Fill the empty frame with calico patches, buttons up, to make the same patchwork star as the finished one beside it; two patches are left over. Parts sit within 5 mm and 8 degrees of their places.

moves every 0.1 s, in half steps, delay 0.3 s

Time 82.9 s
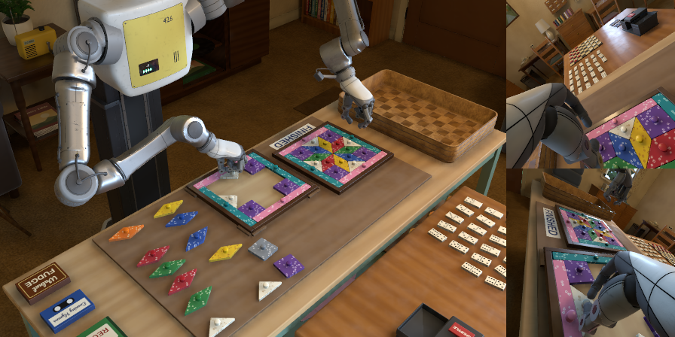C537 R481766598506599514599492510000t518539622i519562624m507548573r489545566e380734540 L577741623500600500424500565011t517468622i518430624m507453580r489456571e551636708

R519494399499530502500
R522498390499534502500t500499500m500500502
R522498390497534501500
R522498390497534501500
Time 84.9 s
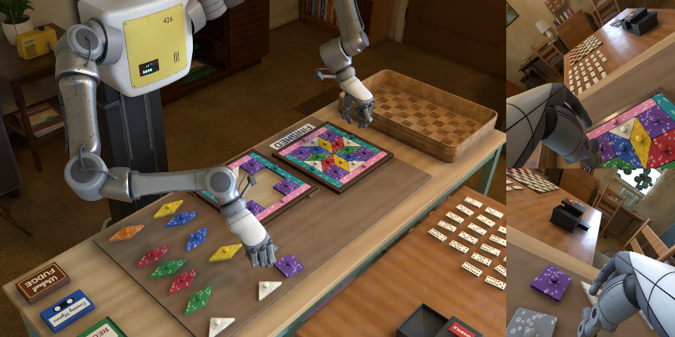C537 R502762496510599502556496417010t517532622i518570624m507547580r489543571e395719531 L577740623500600500424500565011t517468622i518430624m507453580r489456571e551636708

R500506493
hold
hold
R499510502497500501500t500502500i500498500
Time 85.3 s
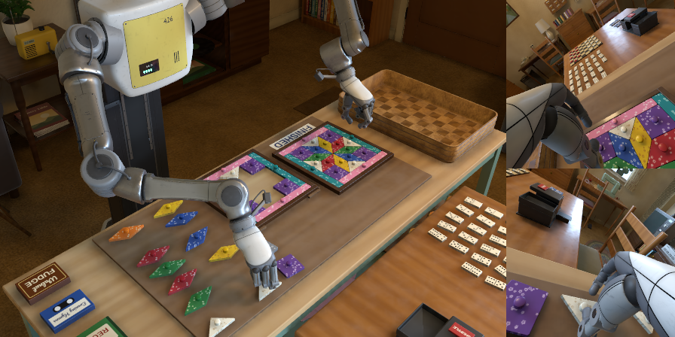C537 R505766485509600500541497409010t517532622i518570624m507547580r489543571e403719533 L577741623500600500424500565011t517468622i518430624m507453580r489456571e551636709

R500520504497498501500t501505500i500495500
R498520503i500495500
R497512501t501505500i501495500
R497506501t501505500i501495500
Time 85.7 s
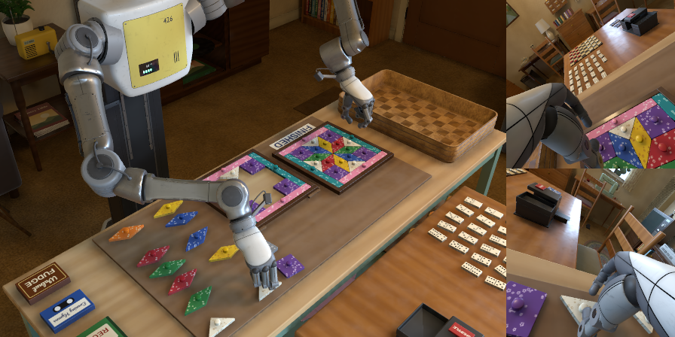C537 R505766485509600499541496409010t517532622i518570624m507547580r489543571e403719534 L577740623500600500424500565011t517468622i518430624m507453580r489456571e551636709

Rt501505500i501495500
Rt500501500i500499500
Rt500502499i500497498m500500498r500500499
Rm500500497r500501497
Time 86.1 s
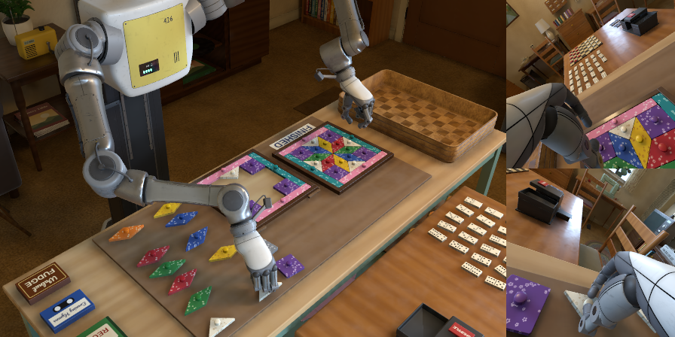C537 R505770485509600499542495409000t518539622i519563624m507547580r489543571e404720535 L577741623500600500424500565011t517468622i518430624m507453580r489456571e551636708

Rt500504499i500496498m500500496r500500497
Rm500500497r500500497
R497496501m500500497r500500498
R497488501r500501498
R498476503
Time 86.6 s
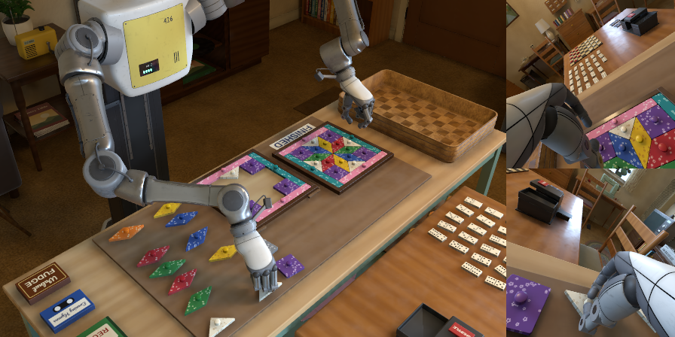C537 R505770485509600499542495409000t518539622i519563623m507547577r489544568e404720535 L577741623500600500424500565011t517468622i518430624m507453580r489456571e551636708

R499464518
R500456542
R502458571501500498500
R503466593e499512506
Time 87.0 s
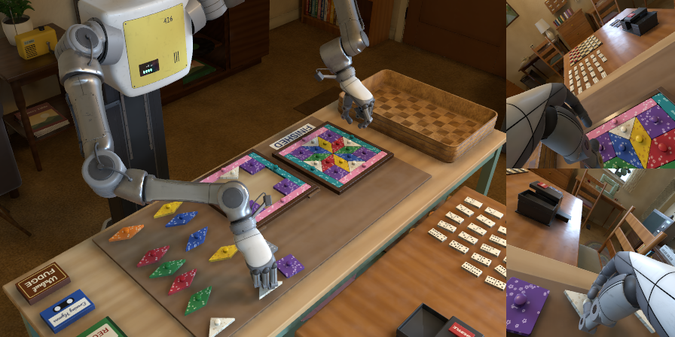C537 R505767486509600499542495409000t518540622i519562623m507547575r489545566e403720534 L577741623500600500424500565011t517468622i518430624m507453580r489456571e551636708

R504480605501500498500e503518514
R505492608501500498500e508524521
R504498610501500498500e512528526
R503500607e516530528
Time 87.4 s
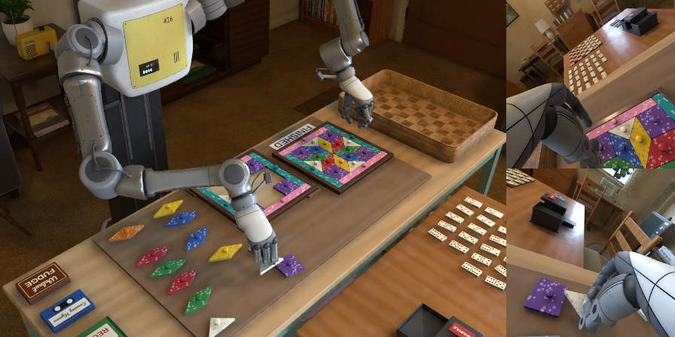C537 R506760501510599499542494409000t518540622i519562623m507547575r489545566e401721534 L577741623500600500424500565011t517468622i518430624m507453580r489456571e551636709

R505498608501500498500e522528530
R503500607e524528533
R504500610501500498500e528528535
R505500608e528526538
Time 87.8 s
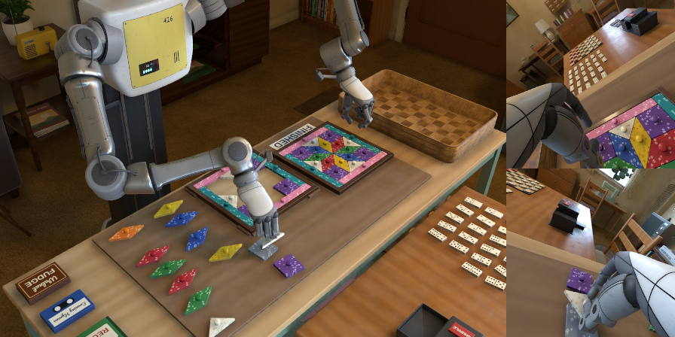C537 R508759522512599499541494409000t518540622i519562623m507547575r489545566e403727539 L577741623500600500424500565011t517468622i518430624m507453580r489456571e551636708

R503500607501500498500e532526540
R502498606e533524543
R502498602501500498500e533522543
R503500593e531518542
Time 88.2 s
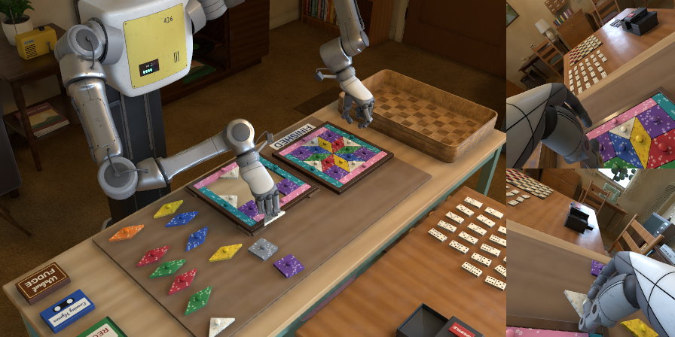C537 R509759547513599499541493409000t518540622i519562623m507547575r489545566e409734548 L577740623500600500424500565011t517468622i518430624m507453580r489456571e551636708

R502512571
R502520548501500498500
R500516523
hold
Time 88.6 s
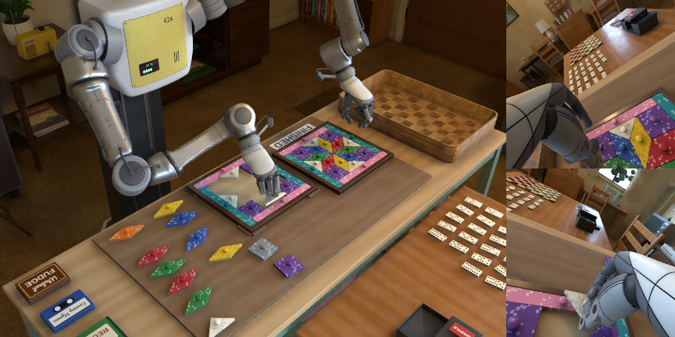C537 R510760566514599499541493409000t518540622i519562623m507547575r489545566e414738556 L577741623500600500424500565011t517468622i518430624m507453580r489456571e551636708

hold
hold
R496510500503494502500t499503498i500497499m500500499
R496520500505490503500t499503498
R497524498t499503498
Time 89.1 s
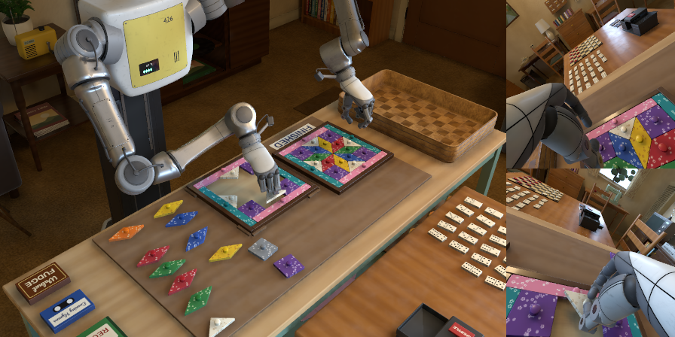C537 R511762568515599499541493409000t518540622i519562623m507547575r489545566e415740558 L577741623500600500424500565011t517468622i518430624m507453580r489456571e551636708

R498520499502498501500t499503499
R499514497t499503499
R502508497t499503499
Rt499503499
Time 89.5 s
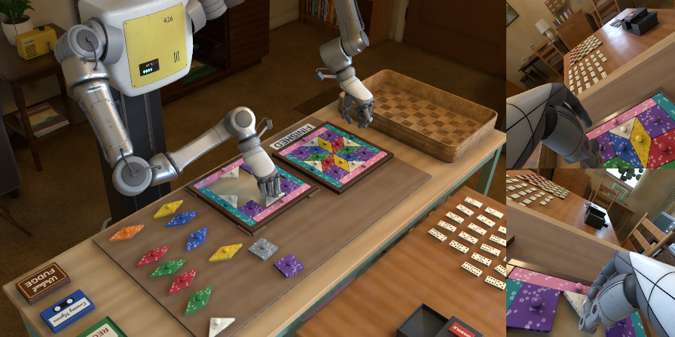C537 R511766568513599502545496411000t518540622i519562624m507547574r489545566e413741558 L577741623500600500424500565011t517468622i518430624m507453580r489456571e551636708

Rt499504499
Rt499504499
Rt499504499
Rt499503499i500498499
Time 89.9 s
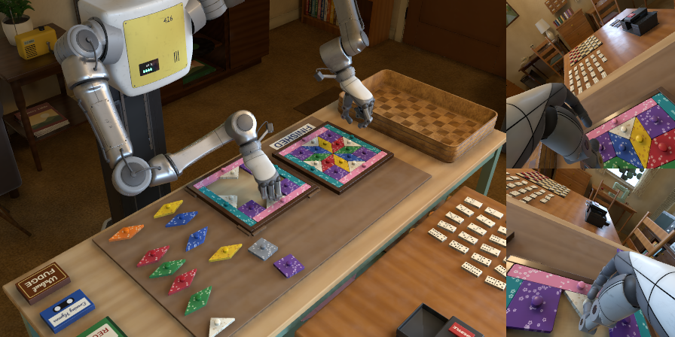C537 R511768568513599502545496411000t518539622i519562623m507547574r489545566e413741558 L577740623500600500424500565011t517468622i518430624m507453580r489456571e551636708

Rt500501500i500499500
Rt500499500i500501500
R498498499
R498494499t500499500i500502500
R497484498t500498500
R493472491t499496500i499504500m500500501r500500501
R488470469500504500500t499494500i499506500m500500503r500499502e497484477
R480476444500508500500m500500504r500499504
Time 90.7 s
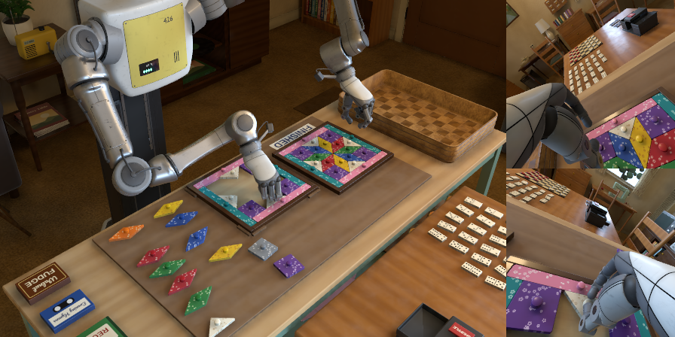C537 R511768568513599502545496411000t518538622i519563623m507547574r489545566e413741558 L577741623500600500424500565011t517468622i518430624m507453580r489456571e551636708

R473486416499510502500m499500504r500499504
R467494400499512502500m499500503
R464498392499512502500m500500502e459482459
R466498391498514499500m500500502r500500501e459480459
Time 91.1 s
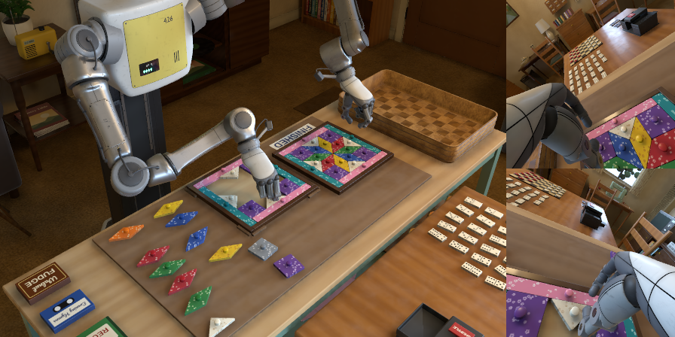C537 R509762560513599502542496409009t517533622i518569623m507547577r489544569e410738553 L577741623500600500424500565011t517468622i518430624m507453580r489456571e551636708

R466496391498514499500e463478461
R466498391499514502500e464480467
R464498392499512502500e467478469
R466498391497512501500e470478473
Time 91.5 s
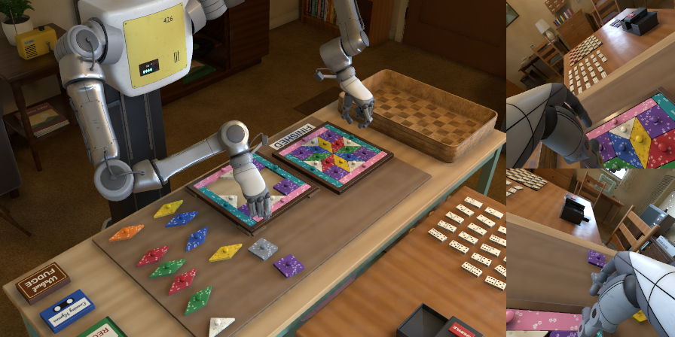C537 R502762538512599500533496406010t517532622i518570623m507547580r489543571e401734545 L577741623500600500424500565011t517468622i518430624m507453580r489456571e551636708

R464498392498514499500e473478475
R464498392500514500500e478476475
R464498390499514502500e482474475
R464498390497512501500
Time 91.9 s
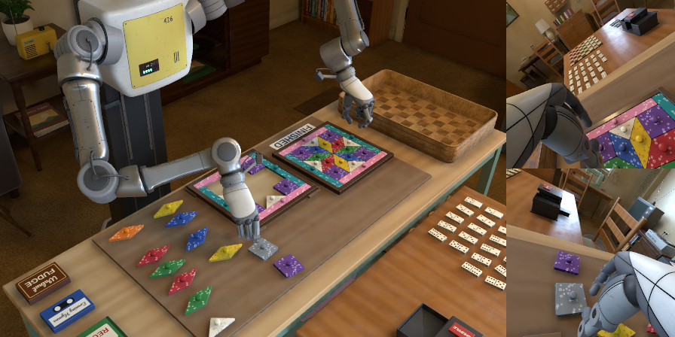C537 R495762516511599499525496403010t517532622i518570623m507546580r489543571e394730539 L577741623500600500424500565011t517468622i518430624m507453580r489456571e551636708

R464496392497512501500
R464498392499514502500
R466498393500514500500
R466498393497514501500e506470483
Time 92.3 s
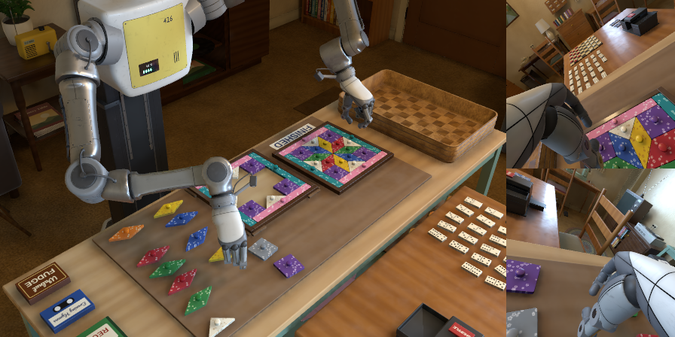C537 R488762493510599498516496401010t517532622i518570623m507546580r489543571e390725534 L577741623500600500424500565011t517468622i518430624m507453580r489456571e551636708

R467496396497514501500
R470500407497512501500
R475512429498510499500
R482526452497508501500
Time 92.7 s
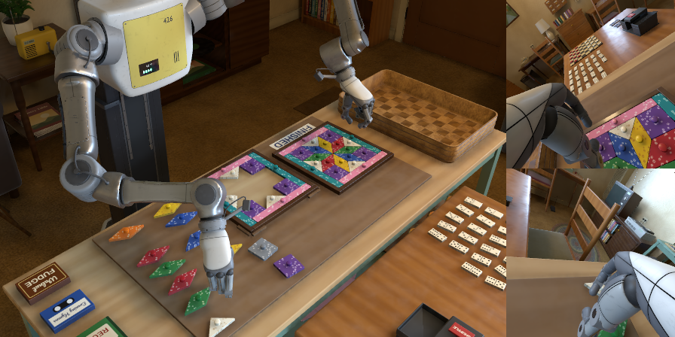C537 R482762474509600497508496400010t517532622i518570623m507546580r489543571e390721531 L577741623500600500424500565011t517468622i518430624m507453580r489456571e551636708

R493520477497506501500
R499508495
hold
R498500503500500500500
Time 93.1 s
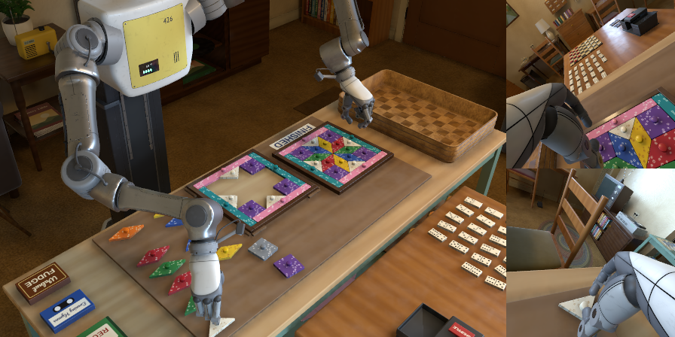C537 R476765458508600496500496400010t517532622i518570623m507546580r489543571e393717530 L577740623500600500424500565011t517468622i518430624m507453580r489456571e551636708

hold
Rt500501500i500499500
R498508503t501505500i501495500
R498518503
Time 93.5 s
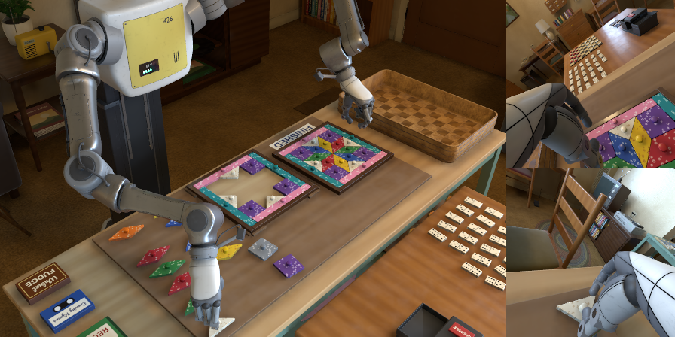C537 R476766457508600495499496400010t517532622i518570623m507546580r489543571e394717530 L577740623500600500424500565011t517468622i518430624m507453580r489456571e551636709

R498520503t501505500i501495500
R497512501t501505500i500495500
R497504501i500495500
Rt500501500i500495500
Rt500502499i500498498m500500499r500500499
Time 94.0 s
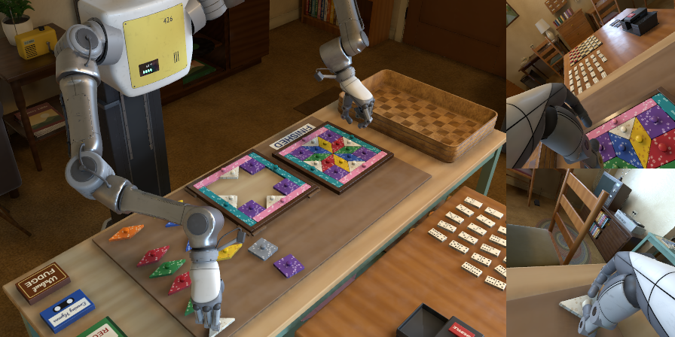C537 R476770457508600496499496400002t517537622i519565624m507547580r489543571e395719531 L577741623500600500424500565011t517468622i518430624m507453580r489456571e551636708

Rt500503499m500500497r500500497
Rt500503499m500500497
Rt500503499i500498499m500500497r500500497
Ri500498500m500500497r500501497
R497496501
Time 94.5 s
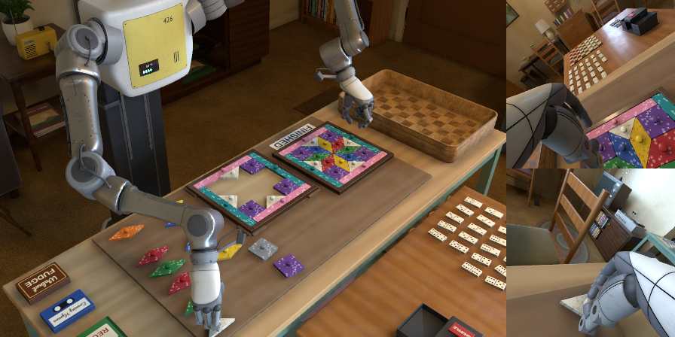C537 R476770457508600495499496400000t518539622i519563623m507547578r489543569e395719531 L577741623500600500424500565011t517468622i518430624m507453580r489456571e551636708

R497488501
R500476504501498498500
R504462521501494498500m500501499
R507456542500486500500e480490490
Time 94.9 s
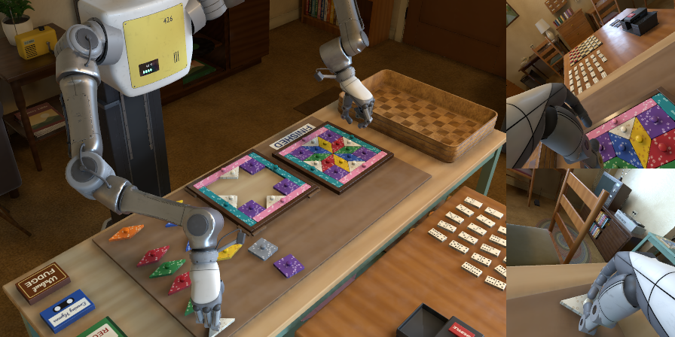C537 R476770457508600495499496400000t518539622i519562623m507547575r489544566e395719531 L577741623500600500424500565011t517468622i518430624m507453580r489456571e551636708

R515460572500478500500e469498493
R519466596500470500500e466506498
R523482609501466498500e469516505
R523490609501466498500e475516506
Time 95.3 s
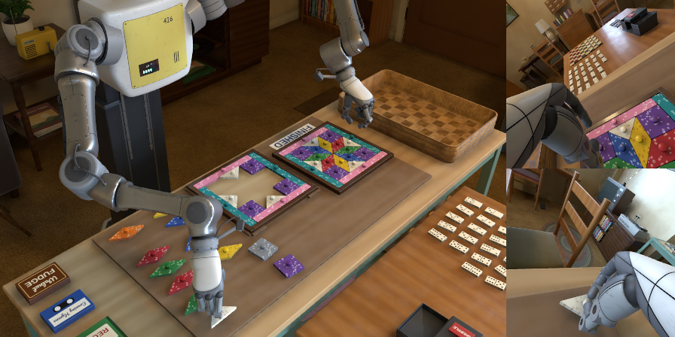C537 R478762463509600496505495400000t518539622i519562623m507547574r489544566e392718530 L577740623500600500424500565011t517468622i518430624m507453580r489456571e551636708

R523500609503466499500
R525500610503466499500
R525502613503464499500
R525500610501464498500
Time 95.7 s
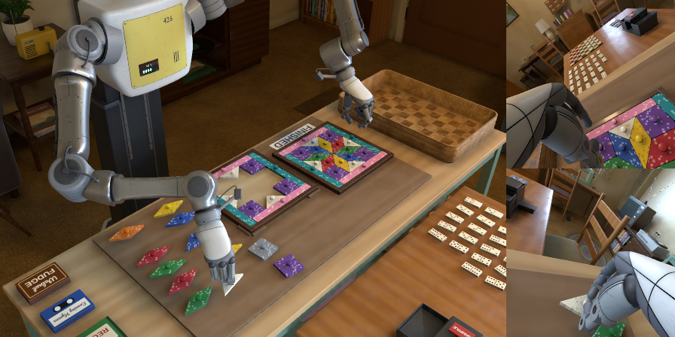C537 R484759487510599498530495405000t518539622i519562623m507548574r489544566e383721531 L577741623500600500424500565011t517468622i518430624m507453580r489456571e551636708

R525500610501464498500e500512507
R525500610501466498500e506508506
R525500610503466499500
R524500612503464499500
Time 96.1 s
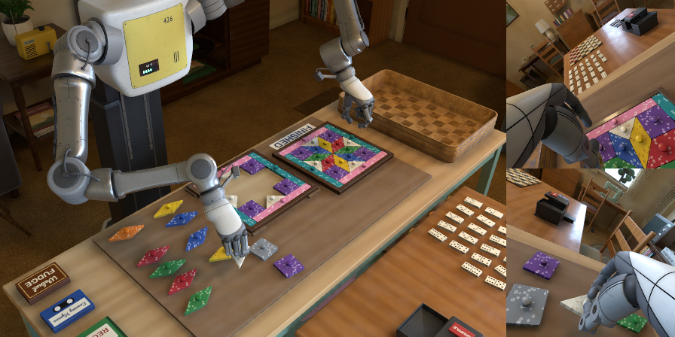C537 R489759509511599500552494415000t518539622i519562623m507548574r489544566e381725533 L577741623500600500424500565011t517468622i518430624m507453580r489456571e551636708

R525498610503464499500
R525498610501466498500
R525498610501466498500t499502499e527508509
R524500608503466499500t499502500
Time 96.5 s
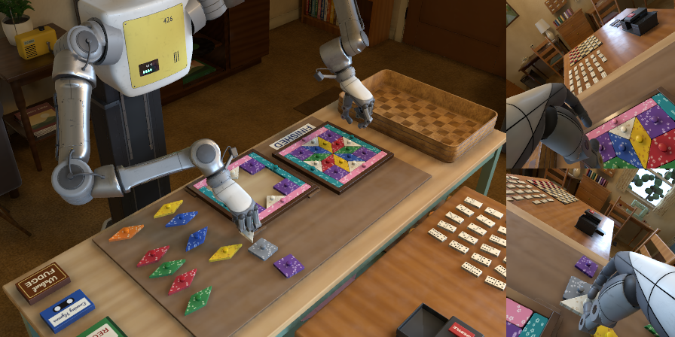C537 R495759531511599504571494430000t518539622i519562623m507548574r489544566e384727535 L577741623500600500424500565011t517468622i518430624m507453580r489456571e551636708

R522498607503466499500t499502500
R524498608503466499500t499502500
R524498608501466498500t499503499i500497499
R524498608501466498500t499503499e545502515
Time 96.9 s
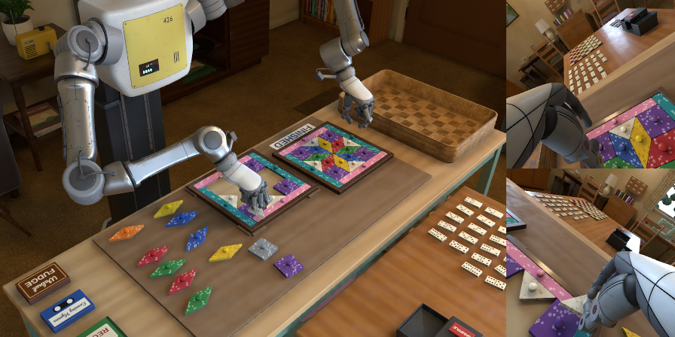C537 R500759551511599506584494446000t518539622i519562623m507548574r489544566e388729536 L577741623500600500424500565011t517468622i518430624m507453580r489456571e551636708

R522498607503466499500t499503499
R522498607503466499500t499503499
R523498602503466499500t499503499
R520500594503466499500t499503499
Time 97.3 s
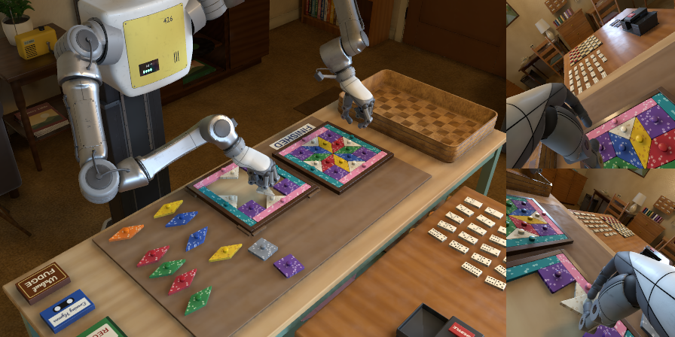C537 R505759573509599509594494468000t518540622i519562624m507548574r489544566e396731540 L577741623500600500424500565011t517468622i518430624m507453580r489456571e551636708

R515512572503472499500
R509520547502478497500
R503516523501488498500t499503499
Rt499503499
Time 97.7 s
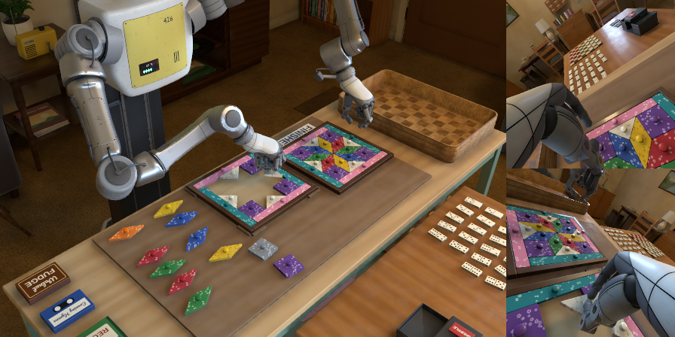C537 R510760593507599512599494491000t518540622i519562624m507548574r489544566e406731544 L577741623500600500424500565011t517468622i518430624m507453580r489456571e551636708

Rt499503499
Rt499503499i501497499
R497500501501500498500t499503499
R497508501t499503499
R495516501501500498500t499503499
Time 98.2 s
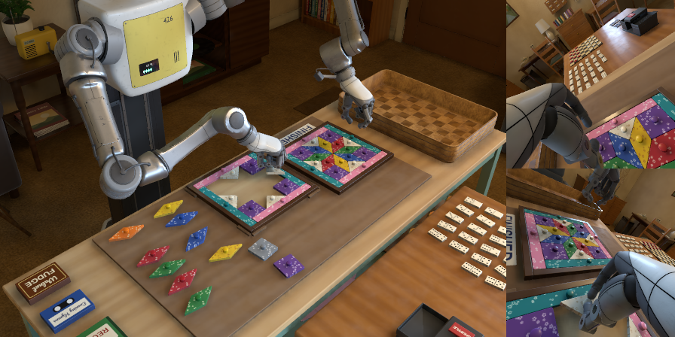C537 R511762598507599513600494498000t518540622i519562624m507548574r489544566e408731546 L577741623500600500424500565011t517468622i518430624m507453580r489456571e551636708

R495520501t499503499
R497520501t499503499
R501516503t499503499
R502510504t499503499
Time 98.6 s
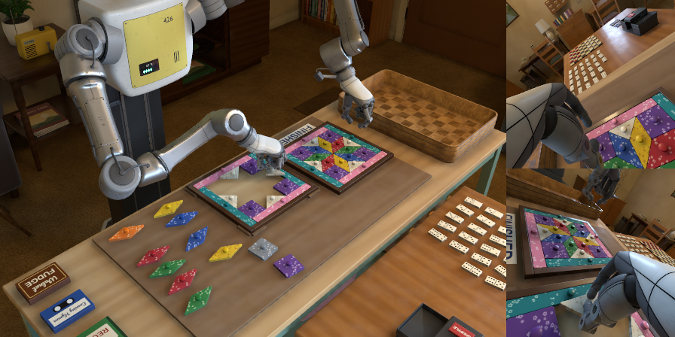C537 R511764598507599513600493498000t518540622i519562624m507548574r489544566e407733546 L577741623500600500424500565011t517468622i518430624m507453580r489456571e551636708

Rt499503499
Rt499503499
Rt499503499
Rt499503499
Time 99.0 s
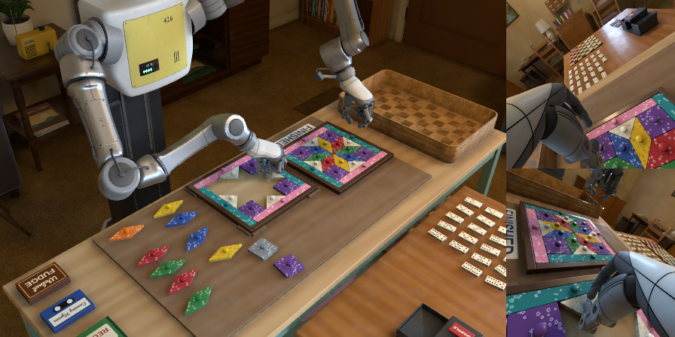C537 R512768598507599513600493498000t518539622i519562624m507548574r489544566e407734548 L577741623500600500424500565011t517468622i518430624m507453580r489456571e551636708

Rt499502499i500498499
Rt500501500i500499500
R497498501t500499500i500501500
R497496501
R497494501t500499500i500502500
R499482497t499497500i499503500m500500502r500500502e506486490
R499472490t499494500i499506500m500500504r500499503e508480484
R502472466500506500500t499494500i499506500m500500505r500499504e501478479
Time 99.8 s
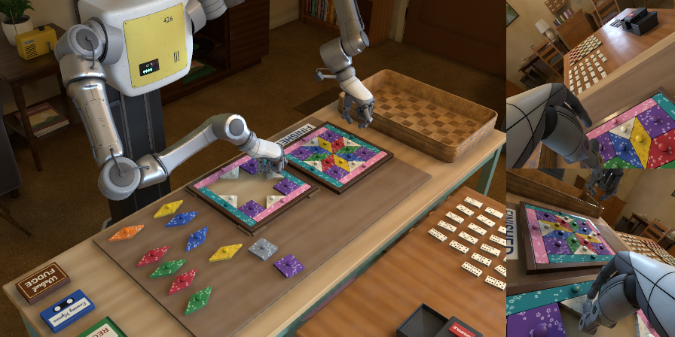C537 R512767598508599513600493498001t518538622i519563624m507548574r489544566e407734548 L577741623500600500424500565011t517468622i518430624m507453580r489456571e551636708

R504478439500512500500m500499503
R506488413499516502500m500500502r500500502
R507494395497518501500
R509498384497520501500m500500501r500500501
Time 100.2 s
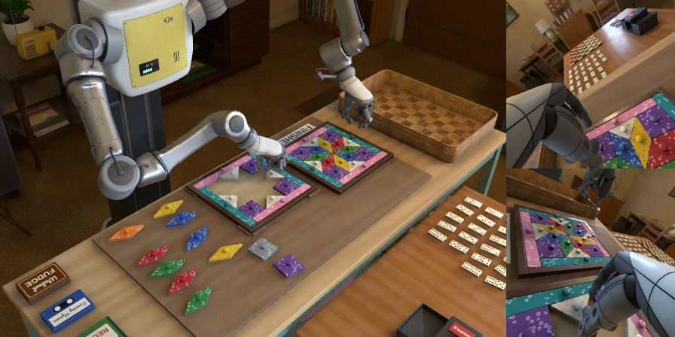C537 R512763594508599513600493496009t517533622i518569624m507547578r489543569e407732545 L577741623500600500424500565011t517468622i518430624m507453580r489456571e551636708

R510498382497520501500
R511498385497522501500
R509498384497522501500
R509496384497522501500e496474479
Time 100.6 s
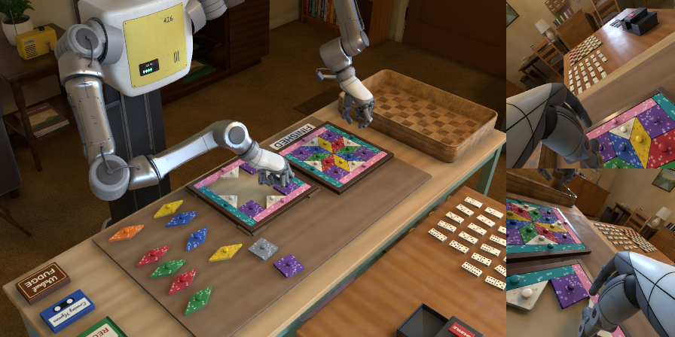C537 R514762572509599511598493483010t517532622i518570624m507547580r489543571e403727540 L577741623500600500424500565011t517468622i518430624m507453580r489456571e551636708

R510496382497520501500e501472479
R511498385497520501500e505474484
R509498384497522501500
R509498384497522501500
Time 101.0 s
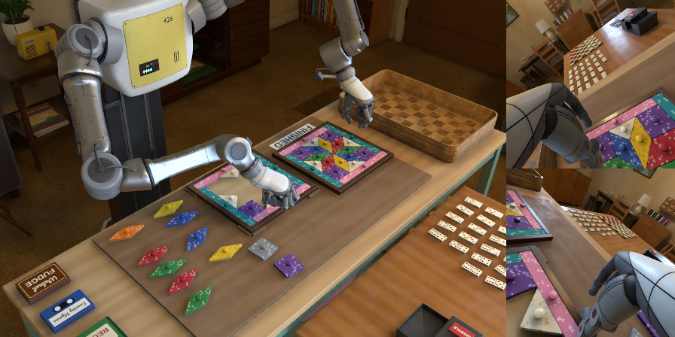C537 R517762545509599508594495467010t517532622i518570624m507547580r489543571e401721534 L577741623500600500424500565011t517468622i518430624m507453580r489456571e551636708

R511498385497522501500
R510496390497520501500
R509500400497520501500
R506512424497518501500
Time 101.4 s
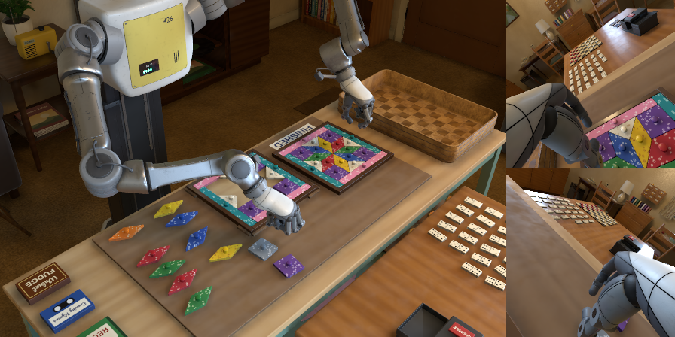C537 R519762524509599507589495455010t517532622i518570624m507547580r489543571e402718532 L577741623500600500424500565011t517468622i518430624m507453580r489456571e551636708

R502526450497514501500
R500520477
R500508493
R497500501498502499500
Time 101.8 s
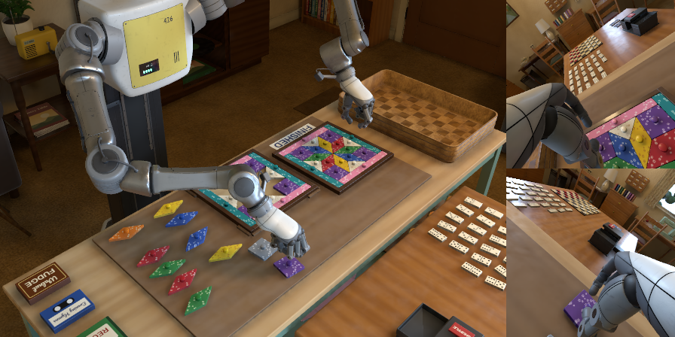C537 R520764505508600505583496444010t517532622i518570624m507547580r489543571e406714532 L577741623500600500424500565011t517468622i518430624m507453580r489456571e551636708

hold
R497498501500500500500
hold
R497498501
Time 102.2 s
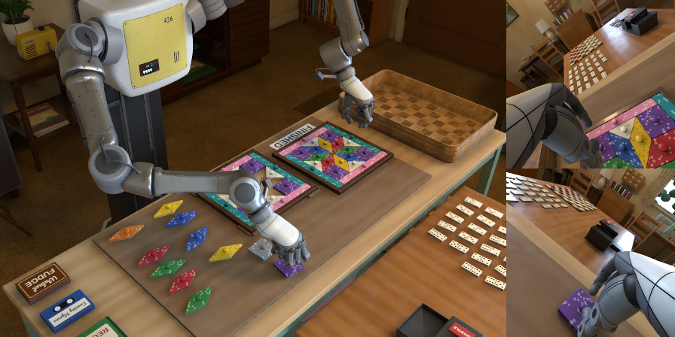C537 R521766503508600504581496442010t517532622i518570624m507547580r489543571e408715533 L577741623500600500424500565011t517468622i518430624m507453580r489456571e551636709

hold
hold
R497508501t500504500i500496500
R497516501t501505500i500495500
R497518501t501505500i501495500
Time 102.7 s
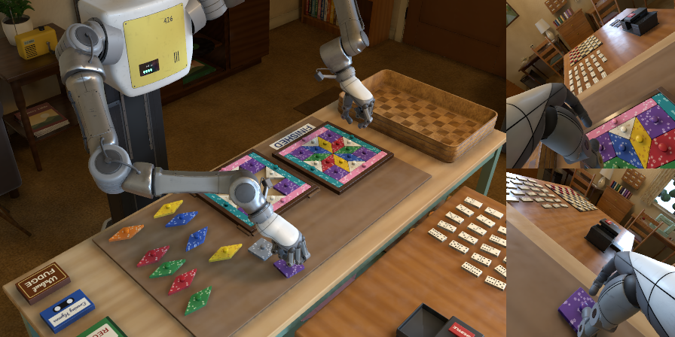C537 R521766503508600504581496442010t517532622i518570624m507547580r489543571e408715533 L577741623500600500424500565011t517468622i518430624m507453580r489456571e551636708

R497512501t501505500i501495500
Rt501505500i501495500
Rt501505500i500495500
Rt500501499i500498499
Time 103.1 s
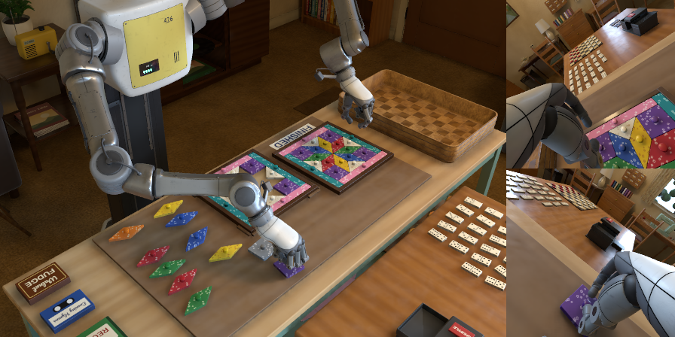C537 R521769503508600504581496442002t517537622i519564624m507547580r489543571e408717534 L577741623500600500424500565011t517468622i518430624m507453580r489456571e551636708

Rt500502499i500497498m500500498r500500498
Rm500500497r500500497
Rt500504499i500496499m500500496r500500497
Rm500500497r500500497
R497498501
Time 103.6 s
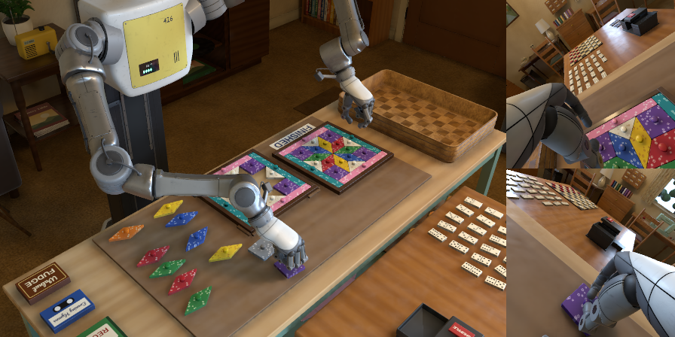C537 R521770504508600504581496442000t518539622i519562624m507547579r489543571e408717534 L577741623500600500424500565011t517468622i518430624m507453580r489456571e551636708

R497488501m500500498r500501498
R495476504
R488464516e487486487
R475458534501498498500
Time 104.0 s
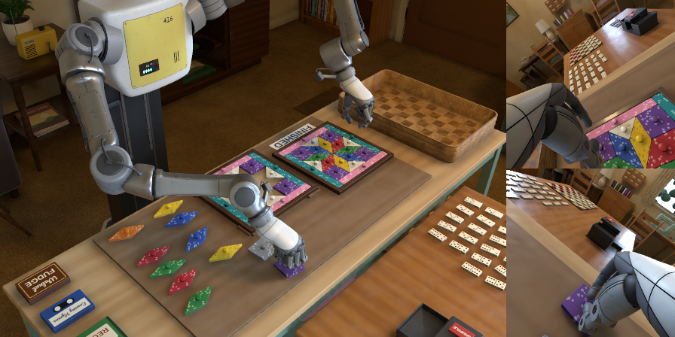C537 R521769504508600504581496442000t518539622i519561624m507547575r489543567e408717534 L577741623500600500424500565011t517468622i518430624m507453580r489456571e551636708

R459458557501496498500
R446466577501496498500
R442480589503496499500
R440494592503496499500
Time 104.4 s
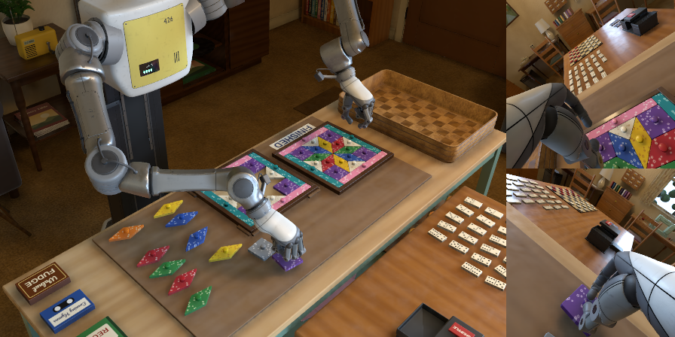C537 R518762508509600504582495442000t518539622i519562624m507547574r489544566e402716531 L577741623500600500424500565011t517468622i518430624m507453580r489456571e551636709

R441500590503494499500e451522503
R441500590503494499500
R439500589503494499500
R440500592
